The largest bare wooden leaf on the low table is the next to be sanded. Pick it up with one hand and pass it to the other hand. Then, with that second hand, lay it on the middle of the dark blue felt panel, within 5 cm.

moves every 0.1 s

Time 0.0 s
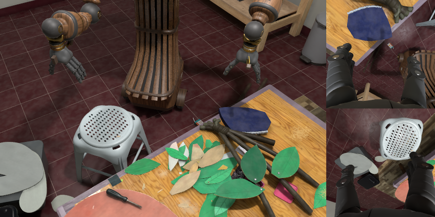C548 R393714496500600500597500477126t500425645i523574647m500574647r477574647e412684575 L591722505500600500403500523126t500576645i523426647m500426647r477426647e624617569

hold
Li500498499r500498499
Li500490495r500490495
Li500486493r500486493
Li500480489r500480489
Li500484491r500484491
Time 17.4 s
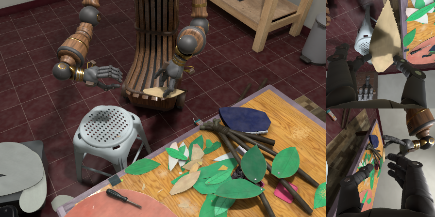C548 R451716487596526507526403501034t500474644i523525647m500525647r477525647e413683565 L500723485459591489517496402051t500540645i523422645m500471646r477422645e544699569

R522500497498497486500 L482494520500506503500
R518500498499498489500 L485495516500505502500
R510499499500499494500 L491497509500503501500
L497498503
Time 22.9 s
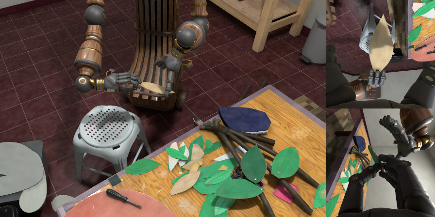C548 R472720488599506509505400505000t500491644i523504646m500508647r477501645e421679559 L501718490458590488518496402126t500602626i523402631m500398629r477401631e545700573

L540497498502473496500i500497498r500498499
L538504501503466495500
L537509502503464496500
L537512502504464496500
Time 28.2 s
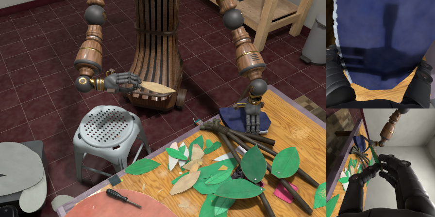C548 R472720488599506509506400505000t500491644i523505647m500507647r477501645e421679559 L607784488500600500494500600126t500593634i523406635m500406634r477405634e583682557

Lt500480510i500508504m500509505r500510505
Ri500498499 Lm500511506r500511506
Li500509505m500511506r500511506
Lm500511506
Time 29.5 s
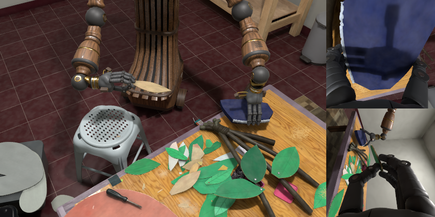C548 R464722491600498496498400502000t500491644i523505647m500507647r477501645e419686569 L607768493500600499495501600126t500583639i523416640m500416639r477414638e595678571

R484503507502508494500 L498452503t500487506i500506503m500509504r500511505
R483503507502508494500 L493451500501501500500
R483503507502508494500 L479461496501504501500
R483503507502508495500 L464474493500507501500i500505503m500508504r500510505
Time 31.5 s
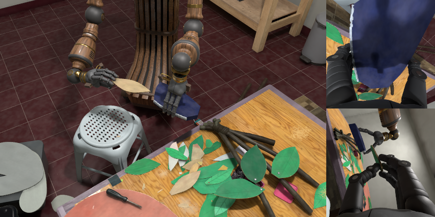C548 R443726499589477461474403499000t500491644i523504647m500507647r477501645e411698594 L513738476496600502552500585126t500573645i523429647m500429647r477426646e537695558

L456495495t500482505m500511504r500516505
L462496498
L472498502t500480504i500509503m500513504r500518506
L481499504
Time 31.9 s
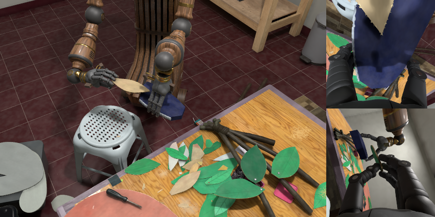C548 R443726499589477461474403499000t500491644i523504647m500507647r477501645e412698594 L498737476496600502554500584121t500570646i523432648m500431648r477429647e522693556

L491500503
L497500501500501500500
hold
Lt500482503r500517504
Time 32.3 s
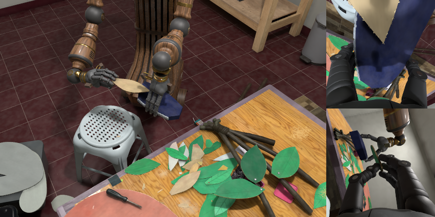C548 R443726499589477461474403499000t500491644i523504647m500507647r477501645e411698594 L496737476496600502554500584117t500568646i523434649m500434649r477431648e520693557

R502500499m500488494
R515502495t500508497i500498499r500499499 Lt500486502i500502500m500506501r500513503
R530505491 Lt500488502i500501500m500505501r500512503
R537506489500501499500m500487494 Lt500490502i500499500m500504501r500511503
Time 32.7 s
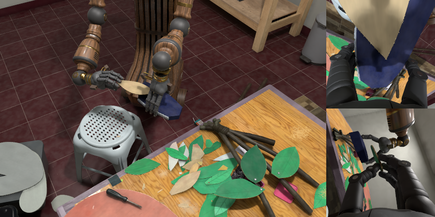C548 R451727496589477461474403499000t500491644i523504647m500507647r477500644e415697592 L497737476496600502554500584114t500566646i523435649m500435649r477431649e520693557

R536506489 Lt500491502m500503501r500510503
R530507490500500501500 Lt500490501i500502500m500503500r500510502
R524508492501500503500 Lt500491501
R518509494502500504500
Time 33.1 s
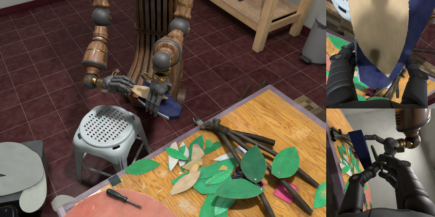C548 R464731492589479460476403498000t500491644i523504647m500507647r477500644e422695586 L497737476496600502554500584113t500566646i523435649m500435649r477431648e520693557

R513509496502500505500 Li500503500
R508508497502500505500 Li500504500r500510502
R504506498501500505500
R501504499 Lt500490502i500505501m500502500
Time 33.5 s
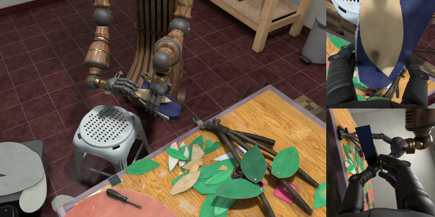C548 R467734491590486460483402496000t500491645i523504646m500507647r477500644e424695585 L497737476496600502554500584114t500567645i523436648m500435648r477431648e520693557

hold
Li500504501m500501500r500509502
hold
Rt500506498m500490496 Lr500508502
Rt500502499i500499500m500497499
Rt500499500i500501500m500501500r500501500 Lm500501500
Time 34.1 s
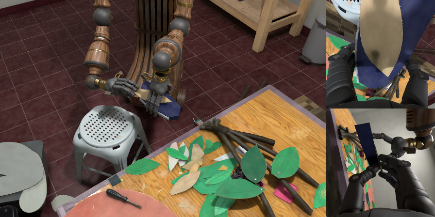C548 R467735491590486460483402496000t500491645i523504647m500507647r477500644e424695585 L497737476496600502554500584115t500567645i523436648m500434648r477431647e520693557

Rt500498500i500502500m500502500r500503500
Rt500497500i500504500m500503500r500504501
Rt500496500i500505500m500504500r500505501
Rt500487500i500514500m500511500r500515502
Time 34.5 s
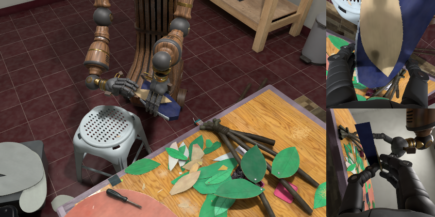C548 R467735491590486460483402496005t500488645i523508647m500510647r477503644e424695585 L497737476496600502554500584115t500567645i523436648m500434648r477431647e520693557

Rt500480500i500521500m500515499r500524502
Rt500474500i500527500m500522500r500529502
Rt500471500i500529500m500526500r500531501 Lt500489502m500501500r500507502
Rt500472500i500525501m500525501r500526502
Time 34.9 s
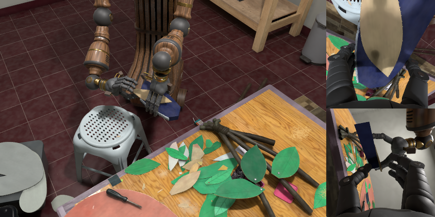C548 R467735491590486460483402496048t500465645i523533647m500531647r477531647e424695585 L497737476496600502554500584115t500567645i523436648m500434648r477431647e520693557

Ri500520500m500522500r500522500
Rt500488499m500514499
Ri500506499
hold
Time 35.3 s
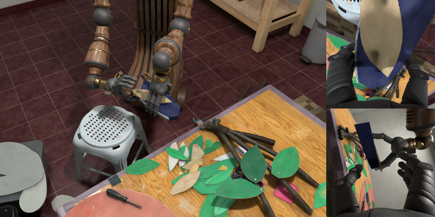C548 R467735491590486460483402496088t500446645i523552647m500552647r477551647e424695585 L497737476496600502554500584115t500566645i523435648m500434647r477431647e520693557

Li500506501m500501500r500506501
hold
hold
hold
hold
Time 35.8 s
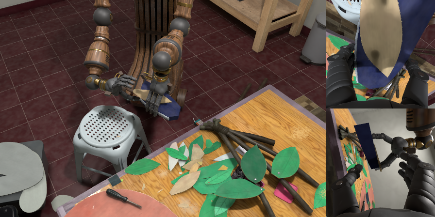C548 R467735491590486460483402496090t500446645i523553647m500553647r477552647e424695585 L497737476496600502554500584114t500566645i523436648m500434647r477431647e520693557

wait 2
R499499501
R495499502
R490499505 L502499500
R481499508 L509499498
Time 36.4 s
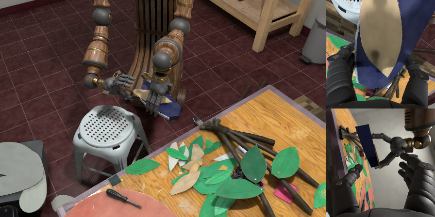C548 R464734492590486460483402496090t500446645i523553647m500553647r477552647e423696586 L497737476496600502554500584114t500566645i523436648m500434647r477431647e520693557

R474498510501500500500 L518500497501499501500
R468497512 L530501499501497502500
R465497513 L541502502500495501500
R462498514 L548504505500493501500
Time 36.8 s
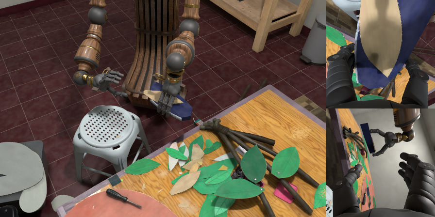C548 R449733498590487460483402495090t500446645i523553647m500553647r477552647e416697592 L512738476494600503550501587114t500566645i523436648m500434647r477430647e532694556

R464497514 L550505506501492501500
R477499509 L552505507501492501500
L552505507500492501500
R500499500 L552505507500491501500
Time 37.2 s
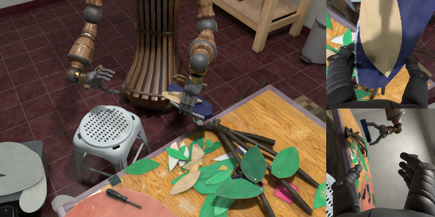C548 R441733501590486460483402495090t500446645i523553647m500553647r477552647e410698595 L534740479492600502538501592114t500566645i523436648m500434647r477430647e554694560

L552505507500491501500
L552505507500492500500
L552505507501492500500
L551505507501491500500
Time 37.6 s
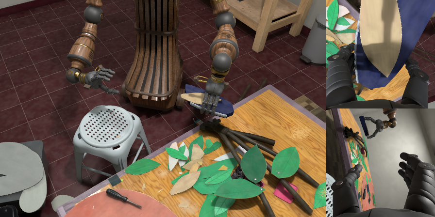C548 R441733501590486460483402495090t500446645i523553647m500553647r477552647e410698595 L557742482492600502526500597114t500566645i523436648m500434647r477430647e575689564

L551505507500491500500
L552505507500492500500
L552505507500492500500
L552505507500492500500
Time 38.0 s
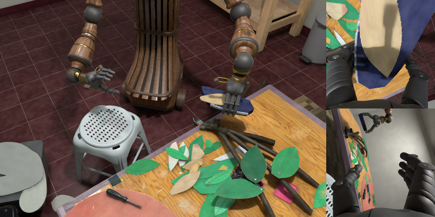C548 R441733501590486460483402495090t500446645i523553647m500553647r477552647e410698595 L580745485491600501514500599114t500566645i523436648m500434647r477430647e592679568

L551505507499492500500
L551505507499491500500
L551506508500491500500
L549510507500492499500
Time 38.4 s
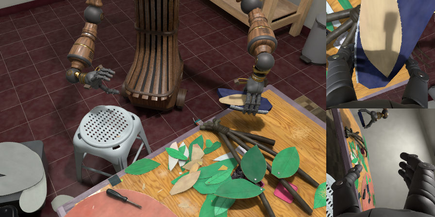C548 R441733501590486460483402495090t500446645i523553647m500553647r477552647e410698595 L602748487491600500501501600114t500566645i523436648m500434647r477430647e604669571

L544517506500493499500
L528528504500496499500
L512537501500498498500
L502542501
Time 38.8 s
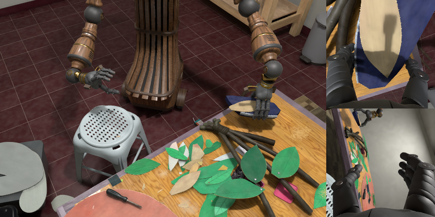C548 R441733501590486460483402495090t500446645i523553647m500553647r477552647e410698595 L613761489492600499495500600114t500566645i523436648m500434647r477430647e601671568

L499542500500500498500
L498537500500500497500
L499531500500500497500
L499523500500500497500
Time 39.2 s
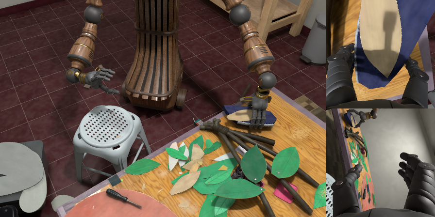C548 R441733501590486460483402495090t500446645i523553647m500553647r477552647e410698595 L612777489496600500495500600114t500566645i523436648m500434647r477430647e590678561

L499517500500500496500
L499513500
L500510500500500498500
L500505500501500498500
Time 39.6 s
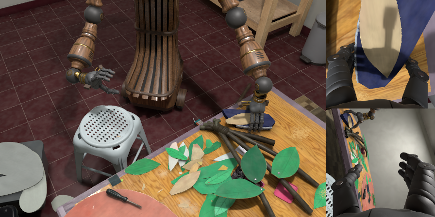C548 R441733501590486460483402495090t500446645i523553647m500553647r477552647e410698595 L612782489499600500495500600114t500566645i523436648m500434647r477430647e586680558

hold
L500499500
hold
Lt500492501i500504501r500505501
Lt500497500i500501500r500502500
Lt500501500i500499500m500499500r500499500
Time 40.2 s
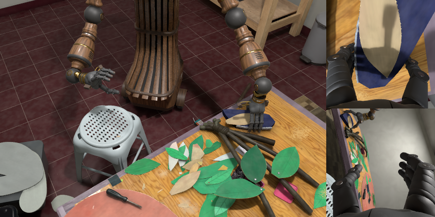C548 R441733501590486460483402495090t500446645i523553647m500553647r477552647e410698595 L612782489500600501495499600114t500566645i523435648m500434647r477430646e585680557

Lt500502500i500498500m500498500r500498500
Lt500503501i500497501m500496500r500497501
Lt500504501i500497501m500495500r500496500
Lt500511497i500487495m500488495r500489495
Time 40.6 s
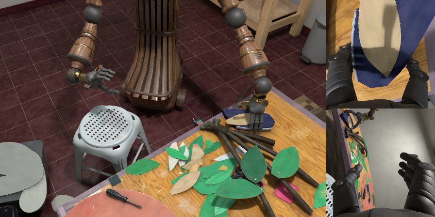C548 R441733501590486460483402495090t500446645i523553647m500553647r477552647e410698595 L612782489500600501495499600123t500570645i523431648m500430647r477426646e585680557

Lt500523488i500478487m500481489r500484490
Lt500530480i500472483m500476486r500477486
Lt500526481i500475484m500477486r500478486
Lt500516487i500485490r500486490
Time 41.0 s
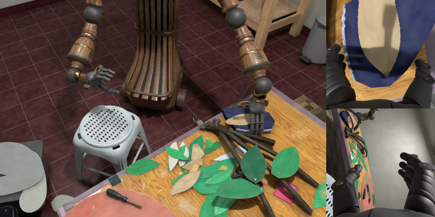C548 R441733501590486460483402495090t500446645i523553647m500553647r477552647e410698595 L612782489500600501495499600126t500594632i523405634m500407635r477405634e585680557

Lt500507494i500494496r500494495
hold
L500500500
hold
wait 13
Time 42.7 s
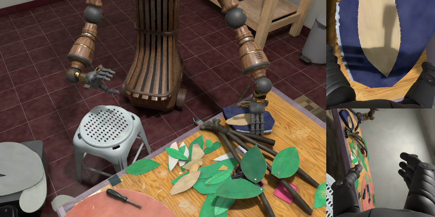C548 R441733501590486460483402495090t500446645i523553647m500553647r477552647e410698595 L612782489500600501495499600126t500601626i523399630m500399630r477399629e585680557

L500498500
L500493500
L500487500
L500482500
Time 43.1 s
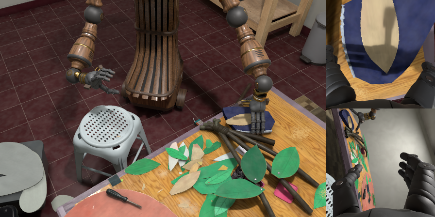C548 R441733501590486460483402495090t500446645i523553647m500553647r477552647e410698595 L612778489500600500495500600126t500601626i523399630m500399630r477399629e587680559

L500478501
L501469501
L500461500
L500458500
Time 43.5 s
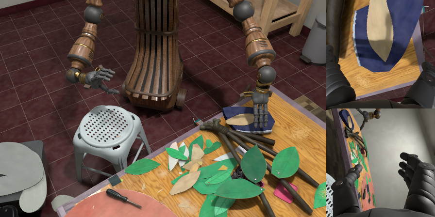C548 R441733501590486460483402495090t500446645i523553647m500553647r477552647e410698595 L612764489501600500495500600126t500601626i523399630m500399630r477399629e595676566

L500459501500500501500
L500464501
L500472500
L500485500
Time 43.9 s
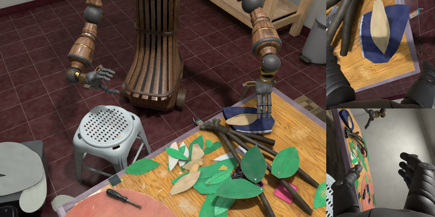C548 R441733501590486460483402495090t500446645i523553647m500553647r477552647e410698595 L612750489500600500495500600126t500601626i523399630m500399630r477399629e605668571

L500495500
hold
hold
hold
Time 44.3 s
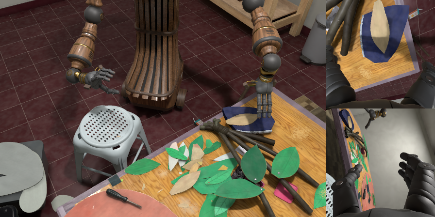C548 R441733501590486460483402495090t500446645i523553647m500553647r477552647e410698595 L612750489500600500495500600126t500601626i523399630m500399630r477399629e605667571

hold
hold
hold
hold
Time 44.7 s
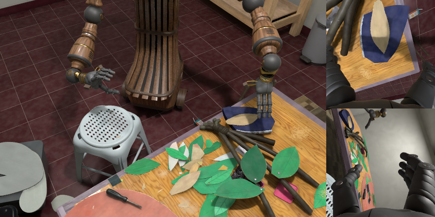C548 R441733501590486460483402495090t500446645i523553647m500553647r477552647e410698595 L612750489500600500495500600126t500601626i523399630m500399630r477399629e605667571

done
